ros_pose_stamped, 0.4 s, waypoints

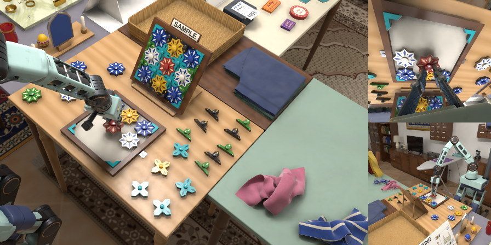R 473 -199 75, 34 16 -93, -42 91 0, 21. Base. Camera -37 -828 1142, 50 33 -80, 65 -75 9
pose: {position: {x: 0.4730, y: -0.1987, z: 0.0751}, orientation: {x: -0.212, y: 0.959, z: 0.040, w: 0.186}}
gripper: {position: 0.0208}
base: {forward: 0.0000, left: 0.0000, turn_left: 0.000}

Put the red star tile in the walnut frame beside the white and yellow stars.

pose: {position: {x: 0.4742, y: -0.1978, z: 0.0672}, orientation: {x: -0.211, y: 0.959, z: 0.040, w: 0.186}}
gripper: {position: 0.0131}
base: {forward: -0.0002, left: -0.0003, turn_left: 0.000}
